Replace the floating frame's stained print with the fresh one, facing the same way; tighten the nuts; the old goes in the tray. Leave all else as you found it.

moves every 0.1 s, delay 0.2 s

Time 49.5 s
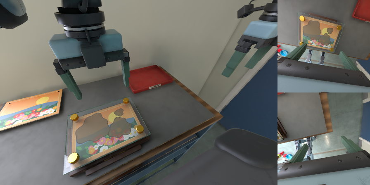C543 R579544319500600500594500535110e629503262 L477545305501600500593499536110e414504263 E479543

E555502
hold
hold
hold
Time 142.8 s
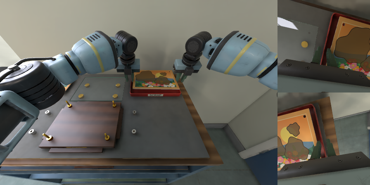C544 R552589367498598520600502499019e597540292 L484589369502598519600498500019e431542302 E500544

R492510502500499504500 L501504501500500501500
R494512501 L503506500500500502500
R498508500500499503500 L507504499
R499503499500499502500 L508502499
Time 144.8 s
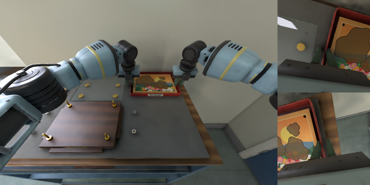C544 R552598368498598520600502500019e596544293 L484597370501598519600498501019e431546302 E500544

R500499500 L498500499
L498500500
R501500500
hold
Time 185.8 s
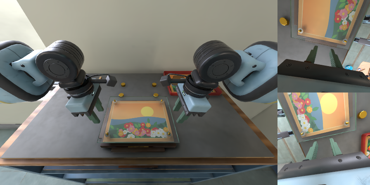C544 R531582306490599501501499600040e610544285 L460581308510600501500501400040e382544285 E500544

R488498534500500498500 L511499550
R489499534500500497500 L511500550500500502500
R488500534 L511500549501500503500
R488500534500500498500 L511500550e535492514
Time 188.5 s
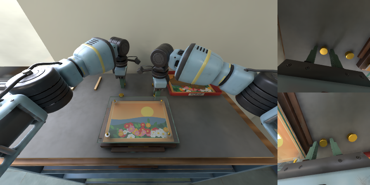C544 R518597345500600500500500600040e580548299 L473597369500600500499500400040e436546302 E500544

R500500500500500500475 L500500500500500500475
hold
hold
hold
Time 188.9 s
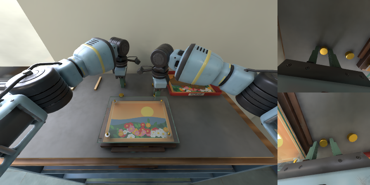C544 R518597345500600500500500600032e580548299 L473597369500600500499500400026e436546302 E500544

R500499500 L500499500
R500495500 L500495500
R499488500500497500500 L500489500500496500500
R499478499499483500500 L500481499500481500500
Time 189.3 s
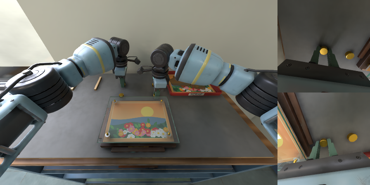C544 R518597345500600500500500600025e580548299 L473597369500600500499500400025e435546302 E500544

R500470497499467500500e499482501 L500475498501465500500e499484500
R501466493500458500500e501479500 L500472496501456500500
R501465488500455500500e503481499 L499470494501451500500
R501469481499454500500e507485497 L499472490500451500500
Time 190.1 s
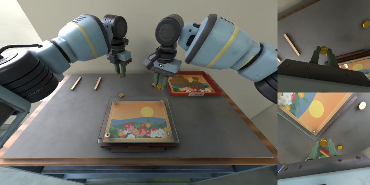C544 R519574335500600500414500551025e583535297 L473576363500600500589500454025e431535301 E500544

R501499466499459500500e514503495 L498495474500456500500
R502500467499459500500e512503496 L498498473500456500500e475488493
R502500467499459500500e513493494 L497500473501455500500e476472490
R502500465499458500500e512491493 L497501472500454500500e479465487
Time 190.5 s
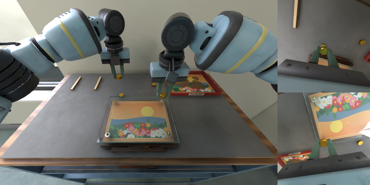C544 R519573320500600501400500490025e590534295 L472572352500600500598500519025e420534300 E500544

R502499464499457500500e510498495 L496501471500453500500e482470487
R502500464499456500500e507503497 L496500471500452500500e484479489
R502500464499456500500e505504498 L497500471501451500500
R501500464499457500500e503504499 L498500472501453500500
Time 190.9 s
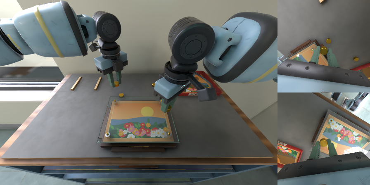C544 R520573305500600501427500432025e595532293 L471573340500600500563500578025e410521296 E500544

R501500471499465500500e501503500 L498500477500462500500
R501500480499475500500 L499500483500472500500
R501500491500487500500 L499500491500485500500
L500499498500495500500
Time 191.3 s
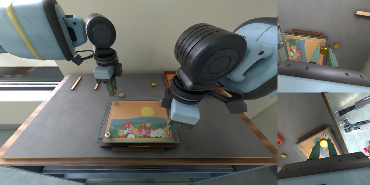C544 R521573291500600500477500403025e597534292 L470573329500600500505500600025e404516292 E500544

R500500500
hold
L500500500
hold
hold
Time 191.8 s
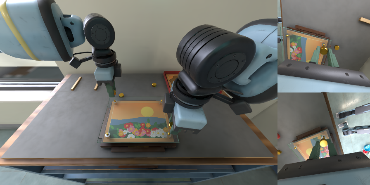C544 R521573289500600501484500401025e597534292 L470573327500600500496500600025e403515291 E500544

R498506500 L500507500
R498514500 L501514500
R499520500 L501520500
R500522501 L500521500
R500518500 L499518500
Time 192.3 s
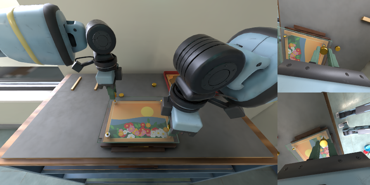C544 R521577289500600500484500401025e596536292 L471577327500600500496500600025e403517291 E500544

R500511500 L500511500
R500504500 L500505500
hold
hold
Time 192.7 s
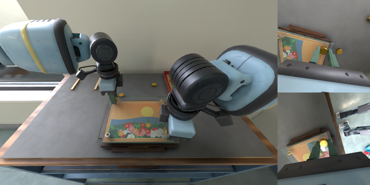C544 R521584289500600500484500401025e597541293 L471583327500600500496500600025e403520293 E500544

R500501500500524500500e500494499 L500502500500525500500
R500501500500549500500 L500502500499549500500
R500501500500558500500 L500502500499557500500
R499501500501558500500e500493500 L501502500498558500500e500509502
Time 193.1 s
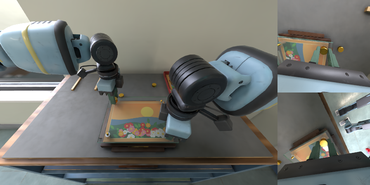C544 R521585289500600500459500409025e597541293 L470584328500600500521500598025e402521293 E500544

R499501500501558500500 L501502500498558500500
R499501499501558500500e500492499 L501502500498559499500e500508502
R499501499501558500500 L501502500498559499500
R499501499501558501500e500491499 L501501500499558500500
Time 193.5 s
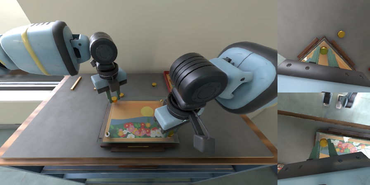C544 R521584289500600500404500474025e597537292 L470583327500600501589500547025e402524293 E500544

R499500499501558501500 L501501500499558500500
R498500499500559501500 L501501500498559500500e501507502
R498500500500558501500 L501501500498558500500
R498500500501558501500e500491498 L501501500499558500500e499505501
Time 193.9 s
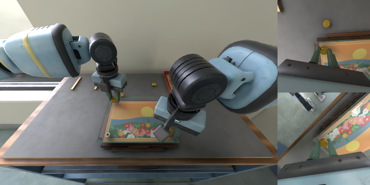C544 R521584289501600500419501558025e598533291 L470583327500600500592500461025e401528294 E500544

R498500500501558501500 L501501500499559499500
R498500500502558501500e500490498 L501501500498559500500e499505500
R498500500502558501500 L501501499498558500500
R498500501502558501500 L501501499499558500500
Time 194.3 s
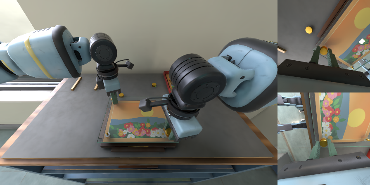C544 R521584289501600499493501600025e597530291 L470583328500600500528500404025e401530295 E500544

R498500501502559501500e500489497 L501501500498559499500e500503502
R498500501502558501500 L501501500498558499500
R498500502502558501500 L501501500498558500500
R498500502501558501500e498488497 L501500500498559500500e501505501
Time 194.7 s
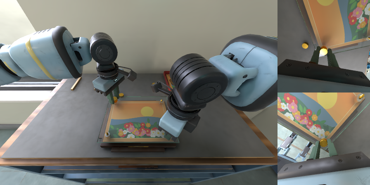C544 R521584289500600499573500568025e598526290 L470583328500600500444500417024e401532295 E500544

R498500502501559501500 L501500500498559499500
R499500502502559501500 L501500500499558499500e501504501
R499499502502558500500 L501500500499558500500
R499499502501558500500e498488497 L501500500499558500500e501502501
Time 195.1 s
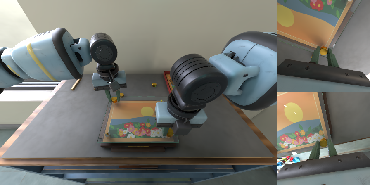C544 R521584289500600499599500486025e598521288 L470583327500600500400500491024e401534295 E500544

R499499502501558501500 L501500500498558500500
R499499502502554501500 L502500500498554500500
R500499502502534501500 L502500500499534500500
Re501494497
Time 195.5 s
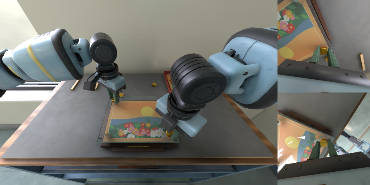C544 R521584289500600499553499415025e597517287 L470583327499600500429500570024e401536295 E500544

hold
R500499502501500500500
hold
R500499502501495500510 L502500500500496499510
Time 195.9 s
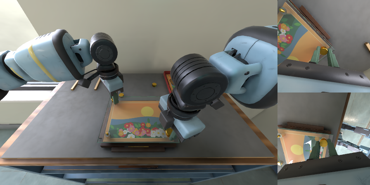C544 R521584289500600499534499406025e597515286 L470583327499600500444499583024e401537296 E500544

R500499502501475500500 L502500500500476499500e499495499
R500500501500453500500 L501500500501453500500
R500500500499443499500 L500500500501443500500
R500500499499442499500e501509503 L500500500501442500500e500496498
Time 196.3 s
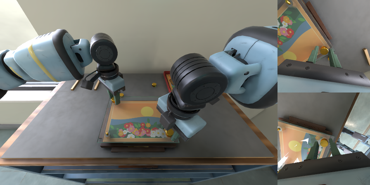C544 R521584289500600500557500418035e597516287 L471584327500600500425500566034e401536295 E500544

R499500499500442500500 L499499500501442500500
R500500500500441500500 L500499500501441501500e499494499
R500500500499441499500 L500500500501441501500
R500500500499442499500e500509503 L500500500501442500500
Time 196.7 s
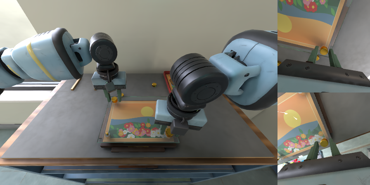C544 R521584289500600500600500493035e597520288 L470583327500600500401500483034e401535295 E500544

R500501500499442500500 L500500500501442500500e500495499
R500500500499442500500 L500500500501441500500
R500500500500442499500 L500500500501441501500e500495499
R500500500500442499500 L500500500501442501500
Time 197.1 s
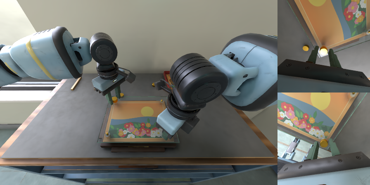C544 R521584289500600500568501573035e598525289 L471583327500600500451500413034e401533295 E500544

R500500499499441500500e501507502 L500499500502442500500e501493498
R500500500499442500500 L500500500502442500500
R500500500500442500500 L500500500501441500500e501493499
R500500500500442499500 L500500500501441500500
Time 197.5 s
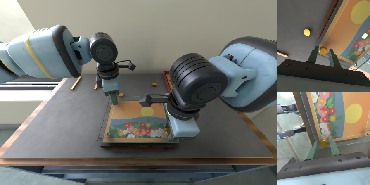C544 R521584289500600500487500599035e598529290 L471583327500600500537500407034e401530295 E500544

R500500500499442499500e500507502 L500500500501441500500
R500500500499441500500 L500501500501442500500
R500500500499441500500 L500500500501442500500e500492498
R500500500500442500500 L500499500501441500500
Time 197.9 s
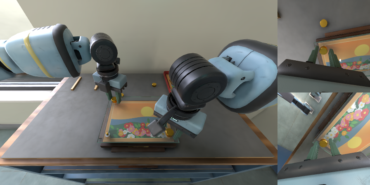C544 R521584289500600500415500552035e597533291 L471583327500600500596500471034e401528294 E500544

R500500500500442500500e499505501 L500499500501441500500e501491498
R500500500500442499500 L499500500501442500500
R500500500499442499500 L500500500502442500500
R499500500499441500500e499506501 L500500500501441500500e501492498
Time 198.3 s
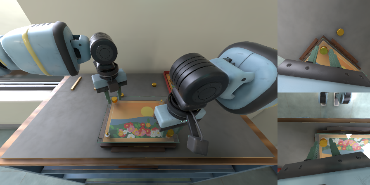C544 R521583289500600500406500467035e597536292 L471583327500600500583500556034e402524293 E500544

R500500500499442500500 L500500500501441500500
R500500499499446500500 L500500500501446501500e503490498
R500500500500466500500 L500500500501467500500
R500500500500488500500 L500499500501488500500
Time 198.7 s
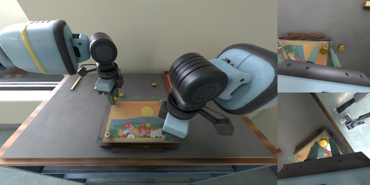C544 R521583289500600500466500406035e597539292 L471583327500600500509500600034e402521293 E500544

L499500500500498500500
R500500500
R500500500500505500480 L500500500500504500481
R500500500501525500500 L500500500499525500500
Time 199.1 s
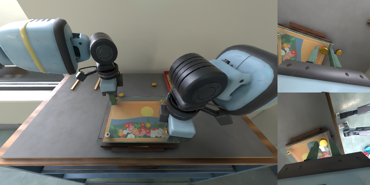C544 R521583289500600500485500401035e596541293 L471583327500600500489500599034e403519292 E500544

R500500500501546500500e501492499 L500500500499547500500
R500500500501557500500 L500500500499557500500
R500500499501559500500 L500500500498558500500e499508502
R500500499501559501500 L501500500498559500500
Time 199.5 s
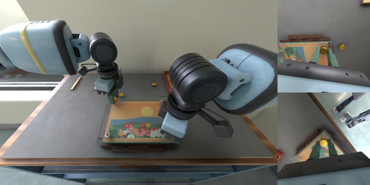C544 R521584289500600500442500419024e597539292 L471583327500600501536499593025e402521293 E500544

R500500499501559500500e501491498 L501500500498559500500e501506502
R499500499500559500500 L501500500498559500500
R499500499500559501500 L501500500498559500500e499506501
R499500499501558501500e500491498 L501500500498558500500
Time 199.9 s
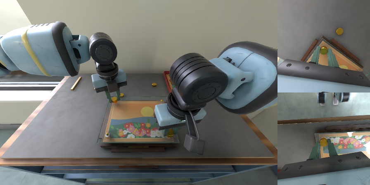C544 R521584289500600500400500495024e597536292 L470583327500600500595500531025e401525293 E500544

R498500499501558501500 L501500500499558500500
R498500499501559501500 L501500500499559499500
R497500499501559501500e500490498 L501500500499559499500e500506502
R497500499501559501500 L501500500498559499500
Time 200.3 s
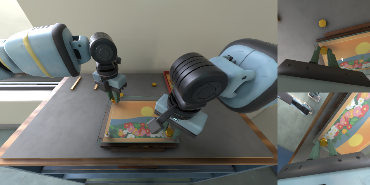C544 R521583289501600500433501574024e598532291 L470583327500600500584500445025e401528294 E500544

R497500500501559502500 L501500500498559499500e500505501
R497500500502559502500 L501500499498559499500
R497500501502559501500e500490498 L501500499498559499500e501504501
R497500501502558501500 L501500499498558500500
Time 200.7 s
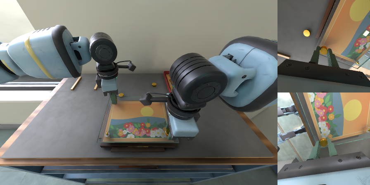C544 R521584289501600499515501599024e598529290 L470583328500600500510500400025e401531295 E500544

R498500502502559501500e499488497 L501500499498558500500
R498500502502559501500 L501500499498559500500
R498500502502559501500 L501500499498559500500e501503501
R499500502502559501500 L501501499498559500500
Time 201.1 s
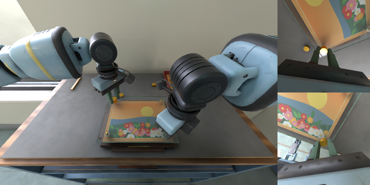C544 R521584289501600499586500551024e598525289 L470583328500600501429500430025e401533295 E500544

R499500503502559501500e498489497 L501501499498559500500
R499500503501559501500 L501500499498559500500
R500500503501559501500e498488496 L501501499498559501500e502502501
R500500502502559501500 L502501499498559501500
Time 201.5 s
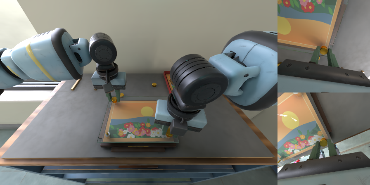C544 R521584289500600499594500465024e597521288 L470583328500600501401500511025e401535295 E500544

R500500502502555500500 L502501499498555500500
R500500502501534500500 L502500499499534500500
R500500502501512501500 L501500499499512500500
hold
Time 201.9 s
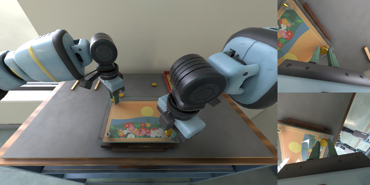C544 R521584289500600499539499408024e597516287 L470583328500600501440499580025e401537296 E500544

R501500501501500500500
hold
R501500501501496500510 L502500499500496499510
R501500501500475500500e501502500 L502500499500475499509e500495500
R500500500500453500500 L502500499500453500500
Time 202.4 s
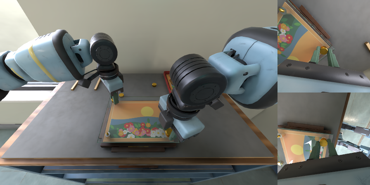C544 R521584289500600499534499406024e597516287 L470583328499600501444499583025e401537296 E500544

R500500500500443500500 L500500500501443500500
R500500500500441499500e501511504 L499500501501441500500e499495499
R499500500499442499500 L499500500501441500500
R500500500499442499500e499508503 L500500500501441500500
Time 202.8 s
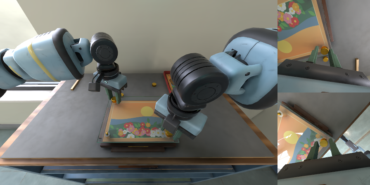C544 R521584289500600500581500441034e597519287 L471583327500600500407500538034e401536295 E500544

R500501500499441500500 L500501500501442500500
R500500500499441500500 L500500500501442501500e500495500
R500500500499442500500 L500500500501441501500
R500500500500442499500e500507502 L500500500501441500500e499493500
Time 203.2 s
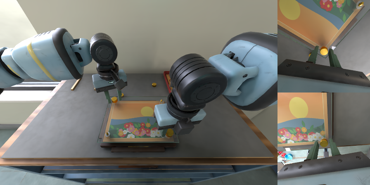C544 R521584289500600500597500526034e598524289 L471583327500600500412500452034e401534295 E500544

R500500500500441499500 L500500500501442500500
R500500500499441499500 L500500500501442500500
R500500500499442500500e500508502 L500500500501441500500e500493498
R500501500499442500500 L500500500501441501500
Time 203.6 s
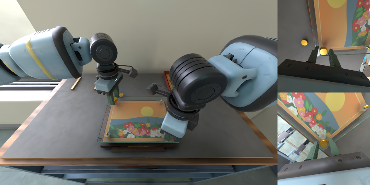C544 R521584289500600500541500591034e598527290 L471583327500600500483500402034e401532295 E500544

R500500499500441500500e500506501 L500499500501441501500
R500500500500442500500 L500500500501442500500
R500500500499442499500 L500500500502442500500e499493498
R500500500499441499500 L500500500501441500500
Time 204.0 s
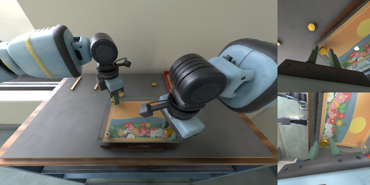C544 R521584289500600500455500589034e598531291 L471583327500600500566500425034e401529294 E500544

R500500500499441500500e500506501 L500500500501441500500
R500500500499442500500 L499501500501441500500
R500500500500442500500 L500500500501442500500e501491498
R500500500500441500500 L500500500501442500500
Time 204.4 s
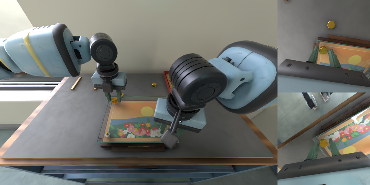C544 R521584289500600500402500521034e597535292 L471583327500600500600500504034e401527294 E500544

R500500500499441500500e500507501 L500499500501441501500
R499501500499442500500 L500500500501441501500
R500500500500442500500 L500500500502442500500e503489498
R500500500500446500500 L499500500502446500500
